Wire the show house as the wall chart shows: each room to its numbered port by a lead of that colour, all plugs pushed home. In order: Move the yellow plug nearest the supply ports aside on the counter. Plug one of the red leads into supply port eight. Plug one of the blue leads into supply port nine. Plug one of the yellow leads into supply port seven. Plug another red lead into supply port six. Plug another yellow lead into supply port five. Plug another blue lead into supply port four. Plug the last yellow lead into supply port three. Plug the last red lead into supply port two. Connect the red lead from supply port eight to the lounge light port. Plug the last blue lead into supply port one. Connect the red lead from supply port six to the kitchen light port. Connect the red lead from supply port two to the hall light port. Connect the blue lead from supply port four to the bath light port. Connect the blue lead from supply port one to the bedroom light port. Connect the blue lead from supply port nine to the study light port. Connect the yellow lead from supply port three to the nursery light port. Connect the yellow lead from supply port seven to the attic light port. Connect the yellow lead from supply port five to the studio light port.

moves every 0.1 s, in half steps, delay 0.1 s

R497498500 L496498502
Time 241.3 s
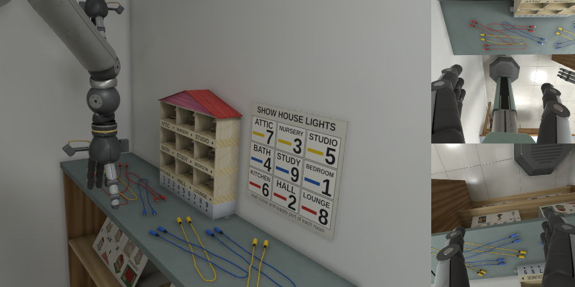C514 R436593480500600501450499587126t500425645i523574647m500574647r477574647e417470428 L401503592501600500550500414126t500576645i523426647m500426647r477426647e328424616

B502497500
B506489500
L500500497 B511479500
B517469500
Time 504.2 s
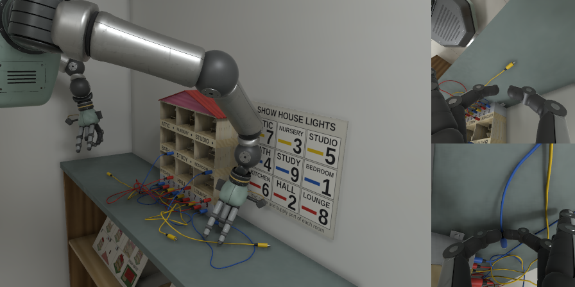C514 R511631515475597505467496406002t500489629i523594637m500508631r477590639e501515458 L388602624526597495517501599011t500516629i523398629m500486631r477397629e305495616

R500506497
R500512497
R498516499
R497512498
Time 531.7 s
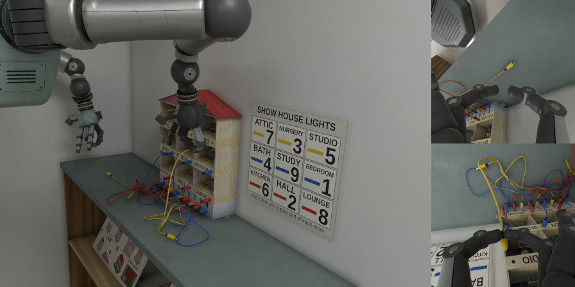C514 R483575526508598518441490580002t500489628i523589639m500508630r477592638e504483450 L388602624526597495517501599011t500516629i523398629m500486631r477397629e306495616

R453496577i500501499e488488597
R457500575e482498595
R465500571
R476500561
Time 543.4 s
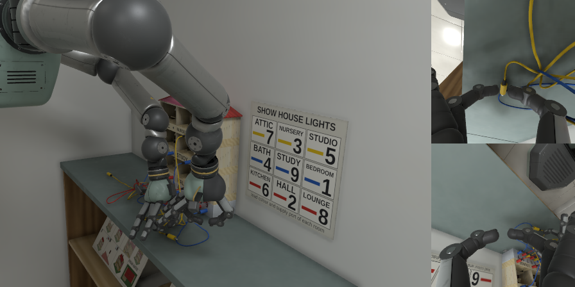C514 R499602459504597526401500517012t500484629i523603629m500514631r477603629e473496379 L472631505517597480563504577011t500516629i523398629m500486631r477397629e418525568

L497518500
L497510500
hold
hold
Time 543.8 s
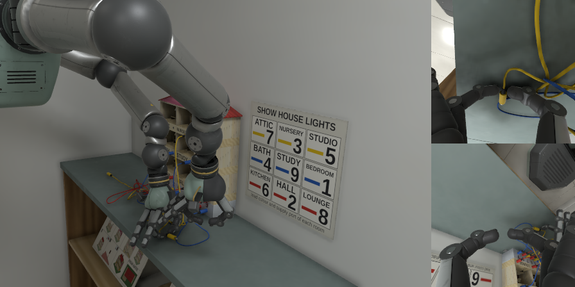C514 R499602459504597526401500517012t500484629i523603629m500514631r477603629e473496379 L472635505518596480563504577011t500515628i523398629m500486631r477397629e418526567

L497498500
L498498499
L500500500
L498502499
L497502500t500501501
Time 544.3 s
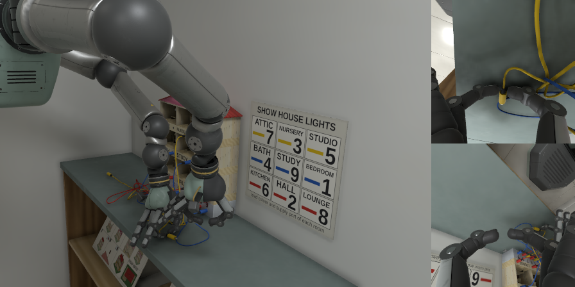C514 R499602459504597526401500517012t500484629i523603629m500514631r477603629e473496379 L472635505518597481563504577011t500515628i523398629m500486631r477397629e418526567

hold
Lt500500501m500502500
Lt500496501m500505500
Lm500505500
Lt500496501m500505500
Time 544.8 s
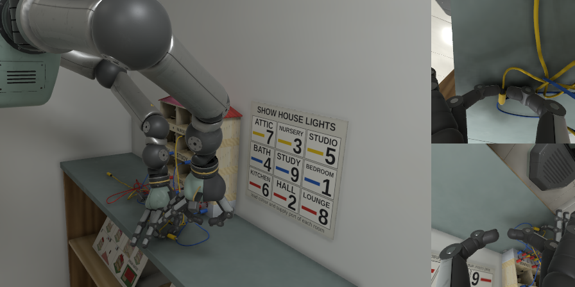C514 R499602459504597526401500517012t500484629i523603629m500514631r477603629e473496379 L473635505518596481563504577005t500513628i523398629m500490631r477397629e418526567

Lt500497501m500505500
Lt500501500m500502499
Lt500498499i500503503m500505497r500502502
Lt500497498i500506505m500506496r500506505
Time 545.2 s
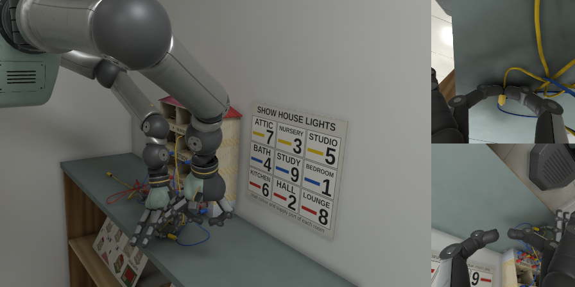C514 R499602459504597526401500517012t500484629i523603629m500514631r477603629e473496379 L472635505518596480563504577002t500512628i523398630m500492631r477398629e418526567

Li500506505r500507506
L496498499i500506505r500507505
L496492499i500506505r500506505
L497482500t500498499i500507505m500505498r500506504
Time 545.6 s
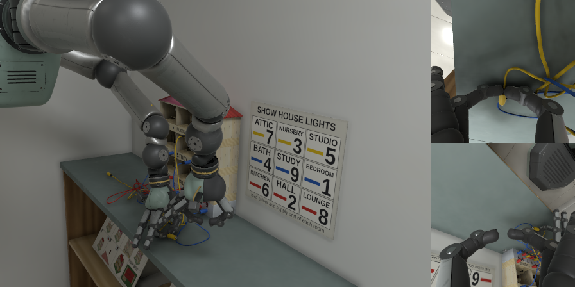C514 R499602459504597526401500517012t500484629i523603629m500514631r477603629e473497379 L472634504517597480563504577001t500511628i523405636m500493630r477406636e418526567

L497476500t500499500i500502501m500503499
L497480500i500499499r500501500
L499486502i500500499r500501500
L499492502t500498499i500502501
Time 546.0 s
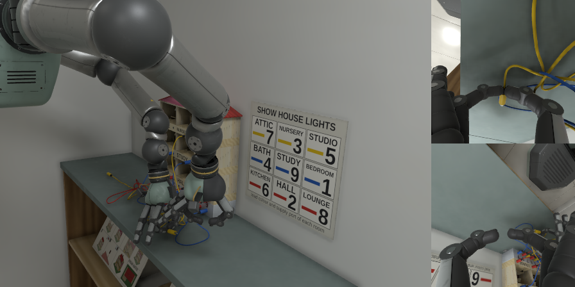C514 R499602459504597526401500517012t500484629i523603629m500514631r477603629e473496379 L472630505518596480563504577001t500512629i523408637m500493631r477410638e418524568

L497496500
hold
hold
L487490494
L476476488
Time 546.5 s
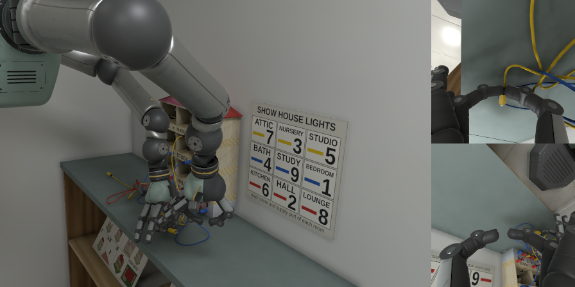C514 R499602459504597526401500517012t500484629i523603629m500514631r477603629e473496379 L472630504517597480563504577001t500512629i523410638m500493631r477410639e418523569

L465456487500496500500e503476517
L456440493500490500500
L443424508502480501500
L431414522500472503500
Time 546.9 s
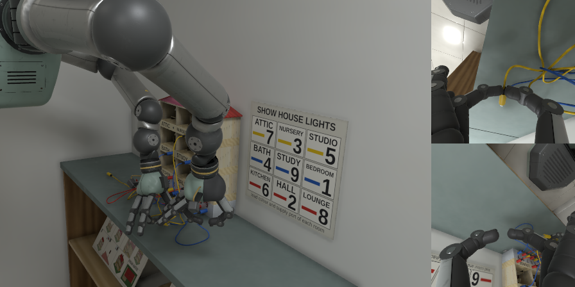C514 R499602459504597526401500517012t500484629i523603629m500514631r477603629e473497379 L464619502519596482558504581001t500511629i523410638m500493631r477410639e417518576

L424410534499466504500
L418408543499458504500e478456555
L418410547501456506500e483446544
L419412548501456506500m500504498r500499500e489418539
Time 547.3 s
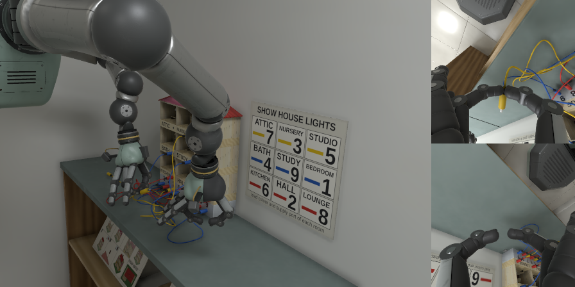C514 R499602459504597526401500517012t500484629i523603629m500514631r477603629e473497379 L447599510521597486533506594001t500511629i523410638m500493631r477410639e412508588

L424412552499456504500r500500501e490386535
L428418557500456507500i500501501e480384532
Re502500501 L438432566500456507500r500501500e466392535
L451448576498454506500r500498498e449418545
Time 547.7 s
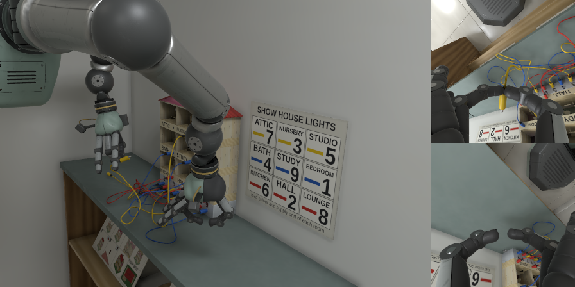C514 R499602459504597526401500517012t500484629i523603629m500514631r477603629e473496379 L432580522522597493501507600001t500511629i523410639m500493631r477410639e407484596

L470470587497454505500e432460555
L495482600498456503500i500501500r500501500
L525494613498460503500m500503498
L552498620498464503500i500499499r500502501
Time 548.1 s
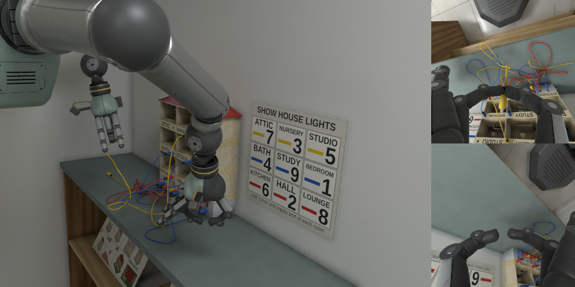C514 R499602459504597526401500517012t500484629i523603629m500514631r477603629e473497379 L428575542522598498467509594001t500511629i523412640m500493631r477410638e389479610

L573502615500474503500r500499500e448502532
L586502607500480503500i500498499e474502516
L594502599500484500500e495502504
L593502590500488500500e507516500
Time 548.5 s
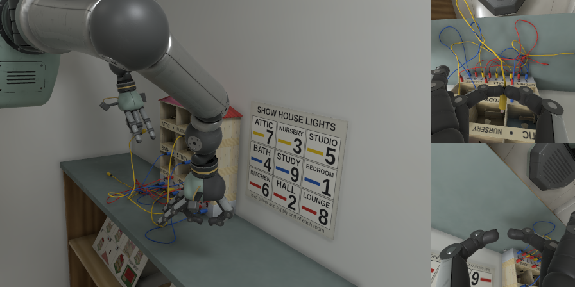C514 R499602459504597526401500517012t500484629i523603629m500514631r477603629e472497379 L445575568519598501449510585001t500511629i523410638m500493631r477409638e382480614

L564502562501492498500
L527502531
L506500509
L500498503
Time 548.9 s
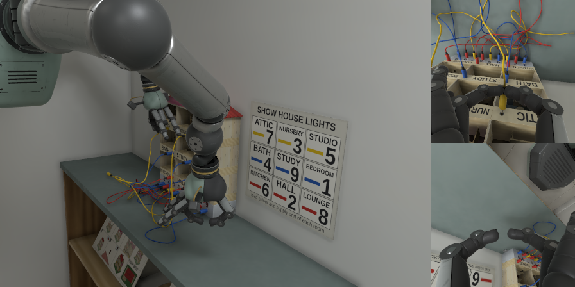C514 R499602459504597526401500517012t500484629i523603629m500514631r477603629e472497379 L457576580519598502445510583001t500511629i523409638m500493631r477410639e383482614

hold
hold
hold
hold
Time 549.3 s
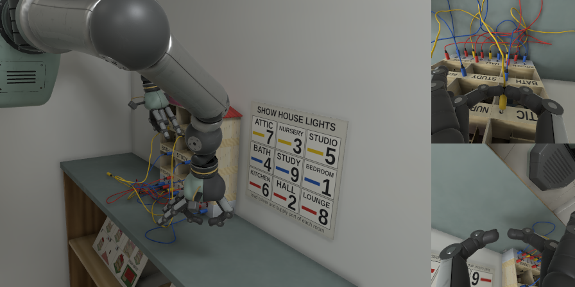C514 R499602459504597526401500517012t500484629i523603629m500514631r477603629e472497379 L458576580520598502445509583001t500511629i523409638m500493631r477410639e384482614

hold
L500502500
L502504501
L505506503
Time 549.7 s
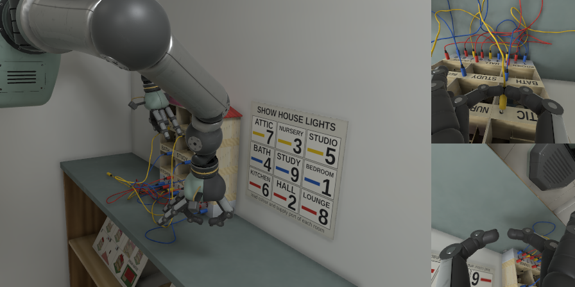C514 R499602459504597526401500517012t500484629i523603629m500514631r477603629e472497379 L458576580520598502445510583001t500511629i523409638m500493631r477410639e384483614

L508506506
L505504506
L502502504
hold
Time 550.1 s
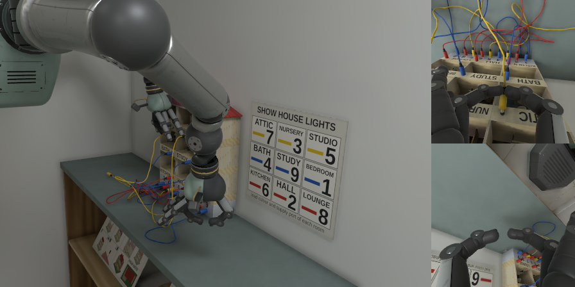C514 R499602459504597526401500517012t500484629i523603629m500514631r477603629e472497379 L460578581520598502445509583000t500511629i523409638m500493630r477410639e385483613

L497498500
hold
hold
hold
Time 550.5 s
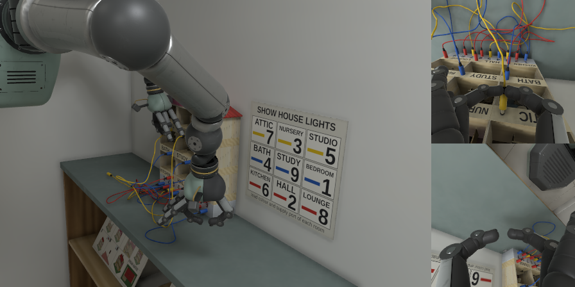C514 R499602459504597526401500517012t500484629i523603629m500514631r477603629e472497379 L460578581520598502445509583001t500511629i523409638m500493630r477410639e385483613

hold
L499498502
L500500503
L500496503
L499492502500500497500t500497499
L494484501503502492500t500497498i500502501m500504498r500501501
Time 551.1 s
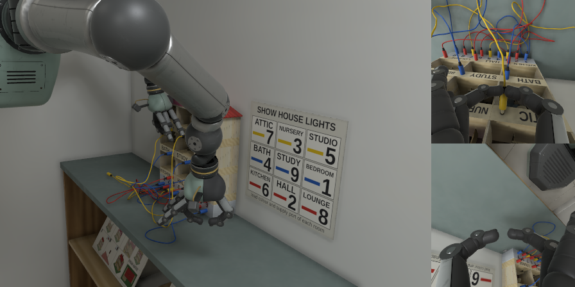C514 R499602459504597526401500517012t500484629i523603629m500514631r477603629e472497379 L460578581520598502445510583001t500511629i523409638m500493630r477410639e385483613

L493476500506504492500i500504502m500505498r500502501
L497478500505502493500t500496498i500506503r500503502
L500486503t500496497i500506503m500506496r500503502
L505490506i500505503r500505503
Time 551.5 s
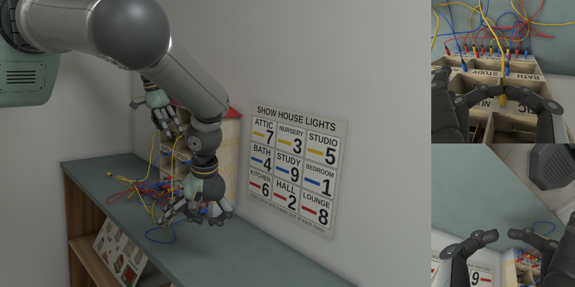C514 R499602459504597526401500517012t500484629i523603629m500514631r477603629e473497379 L459574581525597504447510584001t500512629i523415641m500493631r477412640e383482614

L511492508501500498500i500504503r500504502
L515492510i500504503m500506497
L516492512i500505502r500503501
L516492512i500503501r500504502
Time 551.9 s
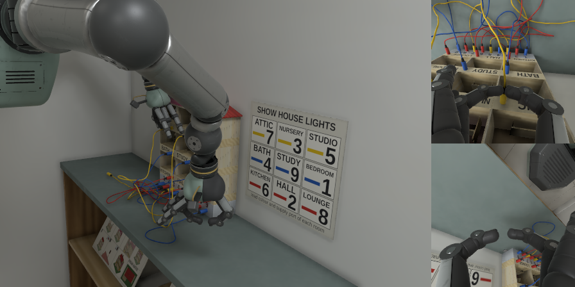C514 R499602459504597526401500517012t500484629i523603629m500514631r477603629e473497379 L461573582525597505447510584001t500512629i523420644m500493631r477417643e383482614

L513496509
Li500501500r500504502
hold
hold
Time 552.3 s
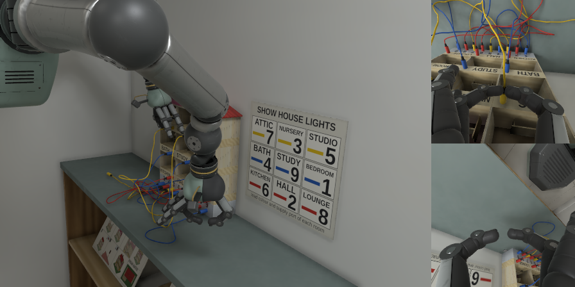C514 R499602459504597526401500517012t500484629i523603629m500514631r477603629e473497379 L461574582524597504447509584001t500512629i523423645m500493631r477421645e384482614

hold
L508496506
L503496502
L499498502498500499500
L496498499t500497498m500505497
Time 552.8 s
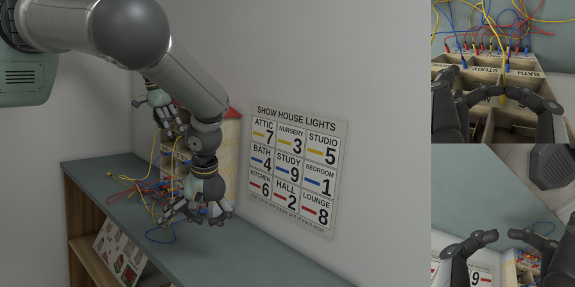C514 R499602459504597526401500517012t500484629i523603629m500514631r477603629e473497379 L461574582525597504447510584001t500512629i523423645m500493631r477422645e383482614

L494498498t500499499m500502499
L492498497t500501500m500499500
L491496496
L489494495t500501500
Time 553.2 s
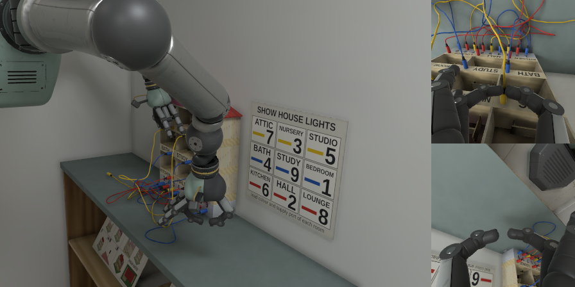C514 R499602459504597526401500517012t500484629i523603629m500514631r477603629e473497379 L460573581525597504447510584002t500512629i523423645m500492631r477422645e383482614

L487488494t500502500i500495498m500497500r500496498
L483484493t500505500i500485492m500494500r500486492
L479482492499498502500t500503500i500485492
L469480492499492502500i500487492r500487491e489480502
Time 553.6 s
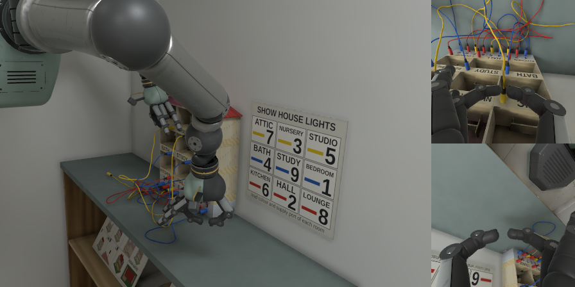C514 R499602459504597526401500517012t500484629i523603629m500514631r477603629e472497379 L457571580524597504446510584010t500516629i523411639m500488631r477411639e381480615

L433482487502480501500i500489492r500488491
L394490484503468500500i500491493r500490493e457486516
L365506490503452500500i500493494e454476514
L351526500502440501500r500497497e462466505
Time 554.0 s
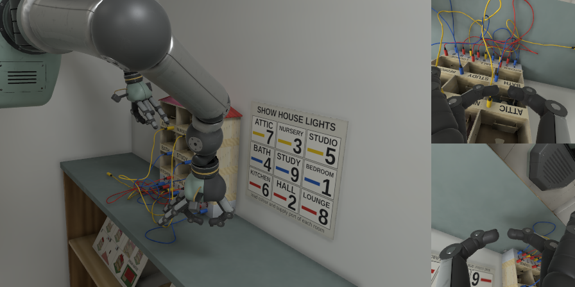C514 R499602459504597526401500517012t500484629i523603629m500514631r477603629e472497379 L437569577523597511427509568012t500516629i523400631m500486631r477399630e372475618

L362550515502434504500e471490509
L379570529502430504500i500499499r500499499e478528514
L406586549502430504500e478554517
L428596564500430503500e470564518
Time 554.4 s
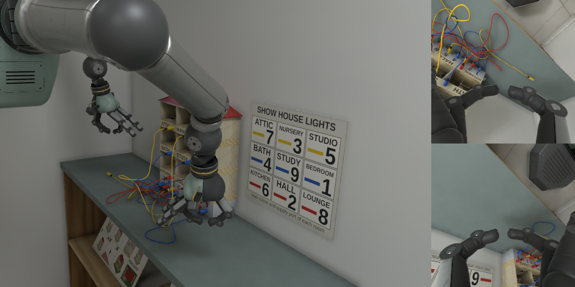C514 R499602459504597526401500517012t500484629i523603629m500514631r477603629e473497379 L410584583513597522403508524012t500516629i523398629m500486631r477397629e366479620

L447598578500432503500e463572518
L463596587500432503500e461570514
L472598595502432504500e473562508
L482594598500434503500e473564503
